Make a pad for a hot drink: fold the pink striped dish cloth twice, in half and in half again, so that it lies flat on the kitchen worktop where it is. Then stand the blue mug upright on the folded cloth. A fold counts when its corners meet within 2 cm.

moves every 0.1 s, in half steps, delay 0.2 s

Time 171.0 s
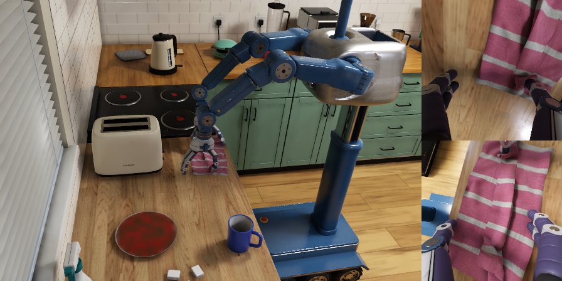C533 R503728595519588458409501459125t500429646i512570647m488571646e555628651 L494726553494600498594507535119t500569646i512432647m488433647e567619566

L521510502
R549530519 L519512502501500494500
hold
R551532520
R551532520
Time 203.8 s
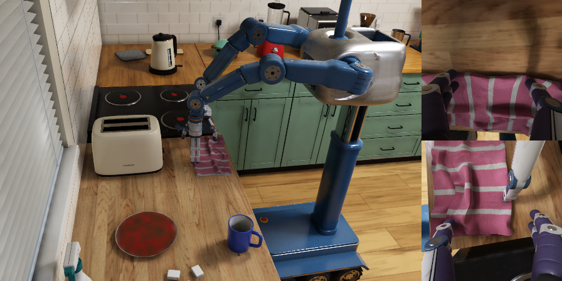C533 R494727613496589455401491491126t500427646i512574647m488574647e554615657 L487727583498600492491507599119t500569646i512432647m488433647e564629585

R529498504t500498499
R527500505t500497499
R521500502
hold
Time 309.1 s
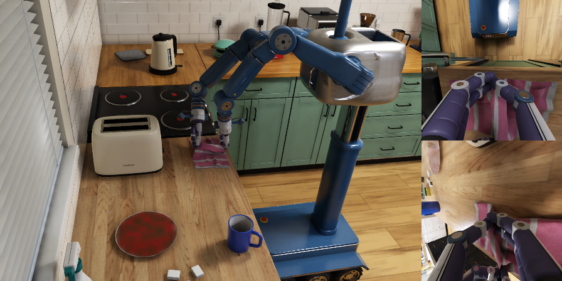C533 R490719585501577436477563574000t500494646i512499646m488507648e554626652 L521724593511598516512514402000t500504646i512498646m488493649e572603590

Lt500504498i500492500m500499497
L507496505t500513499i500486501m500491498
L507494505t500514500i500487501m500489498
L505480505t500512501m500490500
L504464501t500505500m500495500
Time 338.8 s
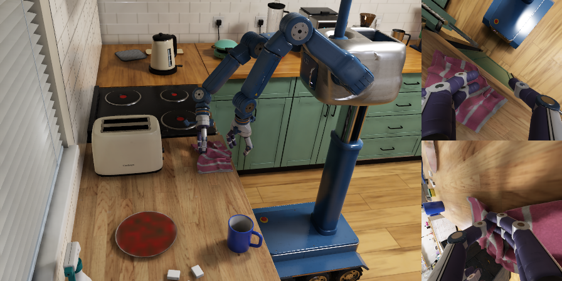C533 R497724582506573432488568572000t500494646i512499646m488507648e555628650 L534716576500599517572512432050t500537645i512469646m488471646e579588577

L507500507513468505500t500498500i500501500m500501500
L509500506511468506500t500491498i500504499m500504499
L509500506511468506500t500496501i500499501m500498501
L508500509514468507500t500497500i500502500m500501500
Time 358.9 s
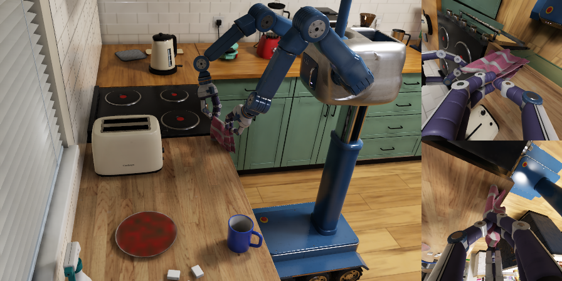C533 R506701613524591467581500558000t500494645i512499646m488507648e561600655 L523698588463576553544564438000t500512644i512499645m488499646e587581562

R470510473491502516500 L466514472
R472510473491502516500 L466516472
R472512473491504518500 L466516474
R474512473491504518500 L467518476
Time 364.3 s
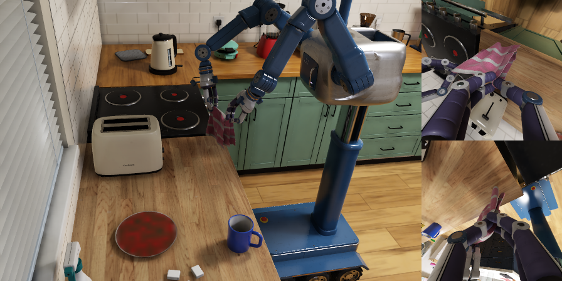C533 R505690614520591464541526587000t500494645i512499646m488507648e565593656 L524687588454584529533547418000t500512644i512499645m488499646e598569587

hold
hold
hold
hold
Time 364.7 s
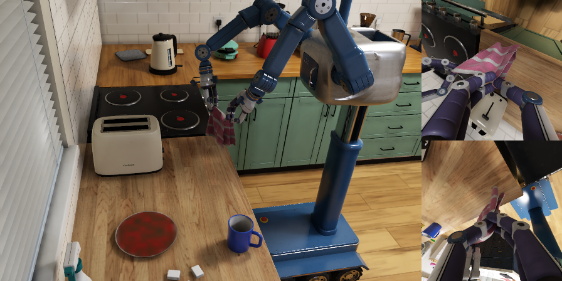C533 R505690614520591464541526587000t500494645i512499646m488507648e565593656 L524687588454584529533547418000t500512644i512499645m488499646e598569587

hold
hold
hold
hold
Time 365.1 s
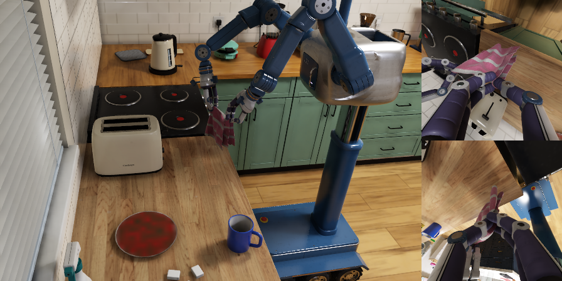C533 R505690614520591464541526587000t500494645i512499646m488507648e565593656 L524687588454584529533547418000t500512644i512499645m488499646e598569587

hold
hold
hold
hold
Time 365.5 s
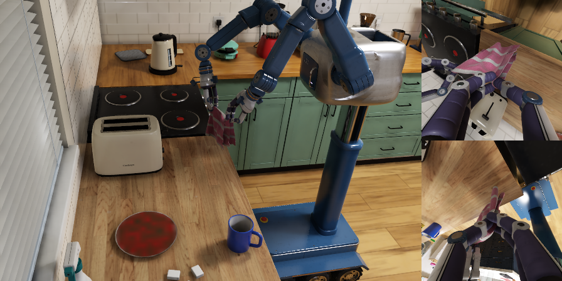C533 R505690614520591464541526587000t500494645i512499646m488507648e565593656 L524687588454584529533547418000t500512644i512499645m488499646e598569587

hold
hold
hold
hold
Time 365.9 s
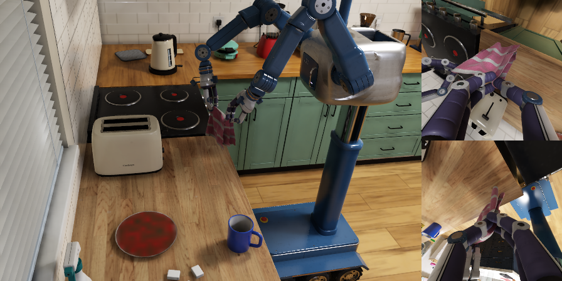C533 R505690614520591464541526587000t500494645i512499646m488507648e565593656 L524687588454584529533547418000t500512644i512499645m488499646e598569587

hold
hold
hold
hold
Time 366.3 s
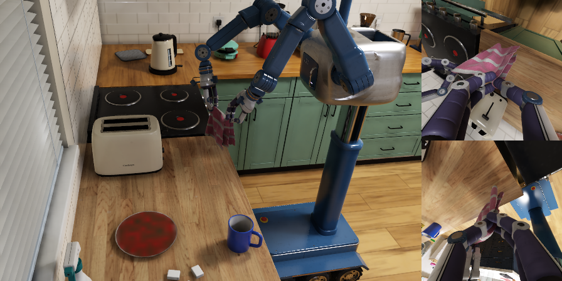C533 R505690614520591464541526587000t500494645i512499646m488507648e565593656 L524687588454584529533547418000t500512644i512499645m488499646e598569587

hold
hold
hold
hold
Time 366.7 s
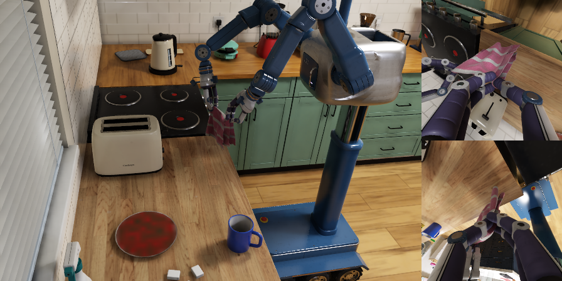C533 R505690614520591464541526587000t500494645i512499646m488507648e565593656 L524687588454584529533547418000t500512644i512499645m488499646e598569587

L507500503506500501500
L506500501513500503500
R506496499 L505502497521500504500
L507504494526500505500
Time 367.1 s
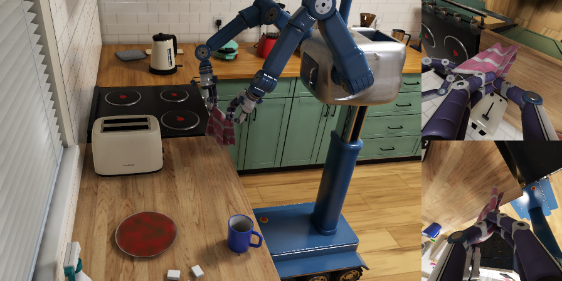C533 R505690614520591464541526587000t500494645i512499646m488507648e565593656 L524687588454583531533549419000t500512644i512499645m488499646e598569583

R505496497 L507504494527500505500
R506496499 L505502497527500505500
R506496501502498500500 L506502499527500505500
R506496501 L506502499528500507500
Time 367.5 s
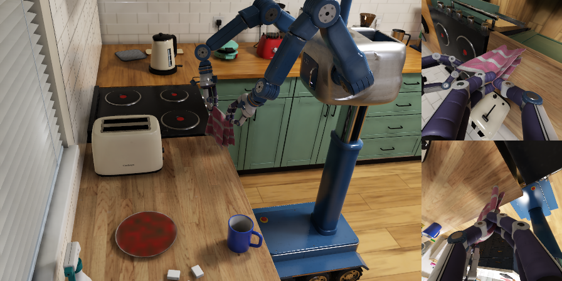C533 R505689613520591464541526587000t500494645i512499646m488507648e565593657 L524687587451574546531564430000t500512644i512499645m488499646e596572564

R506496501500500500500 L505502497528500507500
L507504494528500507500
L507504494528500507500
L505504495530500508500
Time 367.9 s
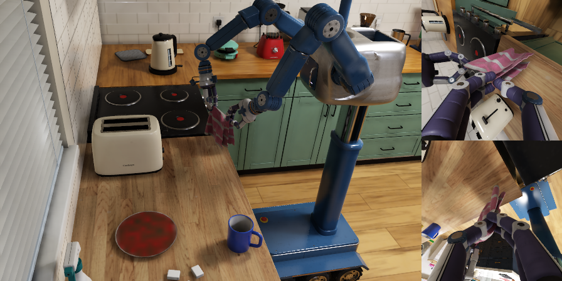C533 R504689614520591465541525588000t500494645i512499646m488507648e565593656 L524688587449563558528577442000t500512644i512499645m488499646e596577552

L505502495528498507500
R506496499500498502500 L505502495524498507500
L505502497520500506500
L505502497515500505500
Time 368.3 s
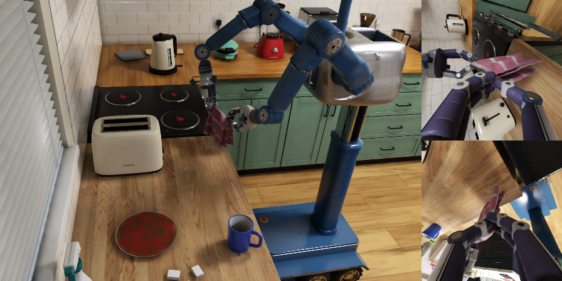C533 R504689614520591465542525588000t500494645i512499646m488507648e565593656 L525688587445546570524589461000t500512644i512499645m488499646e594588538

hold
R508498500
hold
hold
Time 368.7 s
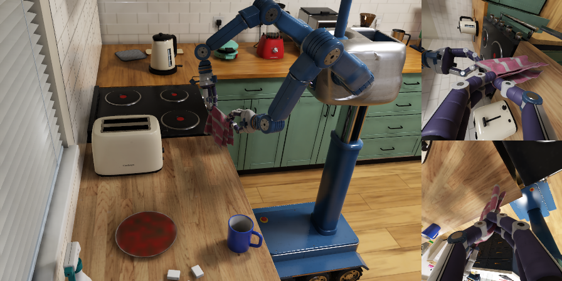C533 R504689614519592465541525588000t500494645i512499646m488507648e565593656 L525689586444537574521593469000t500512644i512499645m488499646e593591536

hold
hold
R505496497 L503500495502500500500
hold
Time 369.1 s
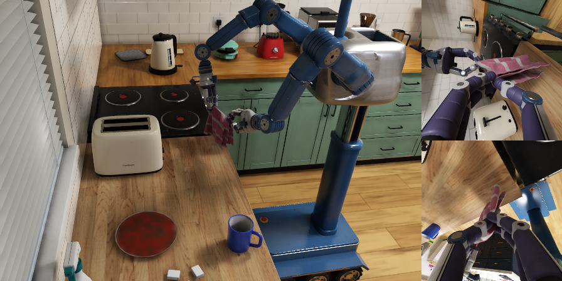C533 R504689614519592465541525588000t500494645i512499646m488507648e565593656 L525688587444538574521593469000t500512644i512499645m488499646e593591536

hold
R508496498 L505498497
hold
hold
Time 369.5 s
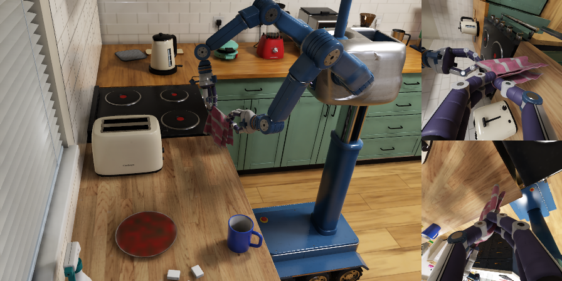C533 R504689614519592465541525588000t500494645i512499646m488507648e565593656 L525689586445537575521593470000t500512644i512499645m488499646e593592536

hold
hold
hold
hold
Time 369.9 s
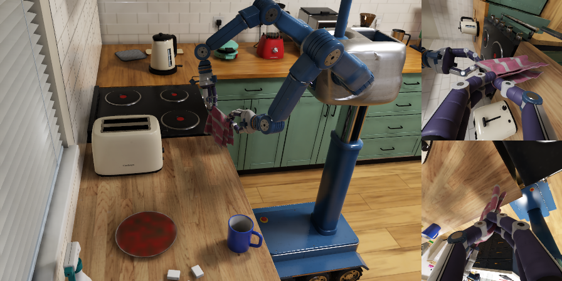C533 R504689614519592465541525588000t500494645i512499646m488507648e565593656 L525689586445537575521593470000t500512644i512499645m488499646e593591536

hold
hold
hold
hold
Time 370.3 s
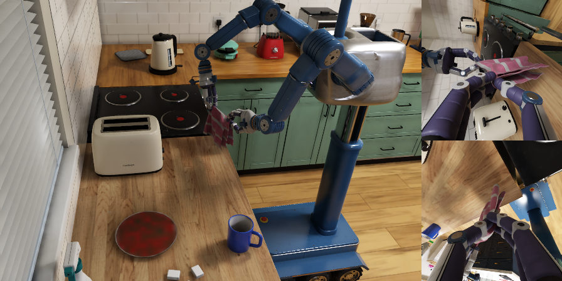C533 R504689614519592465541525588000t500494645i512499646m488507648e565593656 L525689586445537575521593470000t500512644i512499645m488499646e593591536

hold
R513498502500504498500 L506498499491502498500
R517498503501506496500 L506496501482504493500
R521498504501508494500 L509494502474508493500
R523498503500510492500 L509494502472510492500
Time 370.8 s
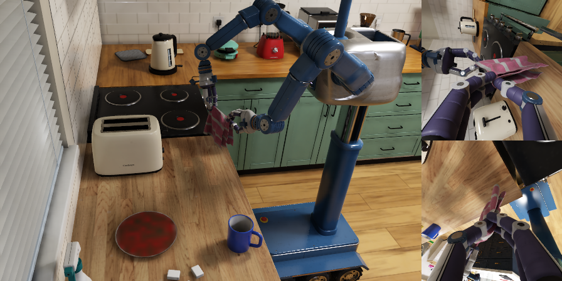C533 R504689614520592465542524587000t500494645i512499646m488507648e565593656 L525689586445539574522592468000t500512644i512499645m488499646e593591536

R523500503500512492500 L509494502469510490500
R523500503500512492500 L507494503469510490500
R523502503500510492500 L509496502470510494500
R523502503502510491500 L509496502471510496500
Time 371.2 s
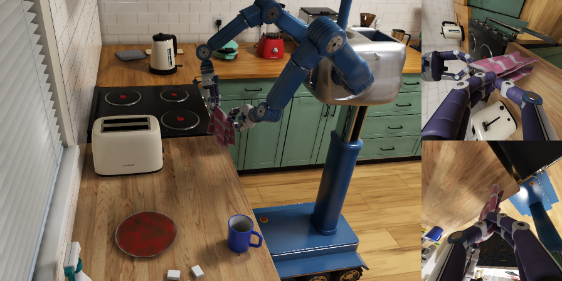C533 R507690615522591465550521584000t500494645i512499646m488507648e566591656 L526688587453556569525583449000t500512644i512499645m488499646e595582543

R523502503502512491500 L509500504469510500500
R521502504502512491500 L509502506468510503500
R521504504502510491500 L512502508468510504500
R521504504502510491500 L512504510470510504500
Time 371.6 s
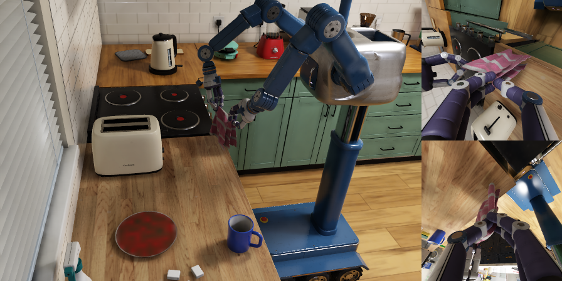C533 R511691616524590464558516580000t500494645i512499646m488507648e567590656 L527688587460571558523569431000t500512644i512499645m488499646e596575555

R519504504503512493500 L510504508470510504500
R517506503503512493500 L507506507470510504500
R510514498503508493500 L501514506478510502500
R501522494503504495500 L496526503486506501500
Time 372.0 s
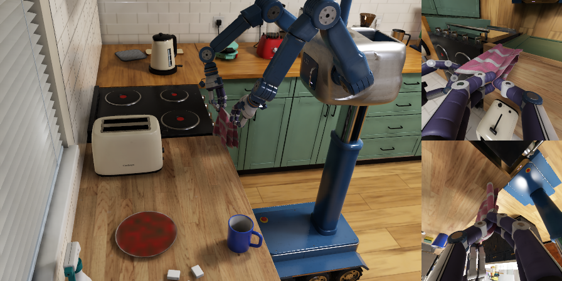C533 R514692617526590464565511575000t500494645i512499646m488507648e567590656 L528689588462582543516552416000t500512644i512499645m488499646e596571571

R488530490504502499500 L485534495
R476532484504500501500 L475536489
R470524482503500505500 L468530484500500502500
R465512481502502510500 L464520483499500506500
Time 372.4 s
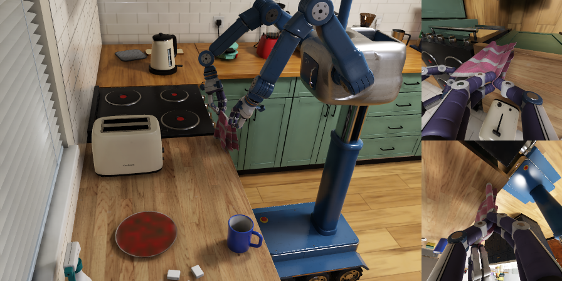C533 R512698616527590466569507572000t500494645i512499646m488507648e563596655 L525695587464586535512541410000t500512644i512499645m488499646e591575577

R466506483500502512500 L464514485498500509500
R470504484500500510500 L467512488497500507500
R475504487500500508500 L474510491497500505500
R483504489499500506500 L480508492497500505500
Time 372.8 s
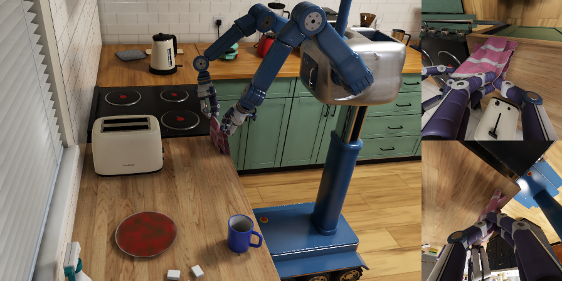C533 R504701613522592467569509572000t500494645i512499646m488507648e560601655 L518699583461586534510541409000t500512644i512499645m488499646e587579573

R497502495 L493504495
R505498497
hold
R510494500
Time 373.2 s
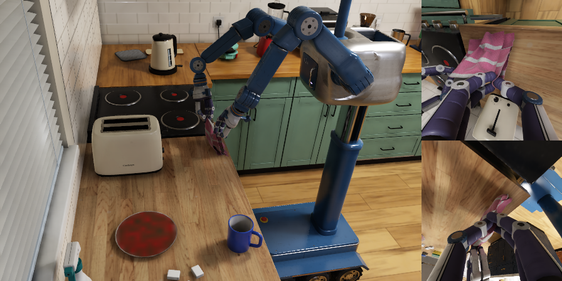C533 R499703610518593468569511572000t500494645i512499646m488507648e559605655 L512701581459585533509540409000t500512644i512499645m488499646e585582571

L507500505
R510498500500500500500
L503502505
hold
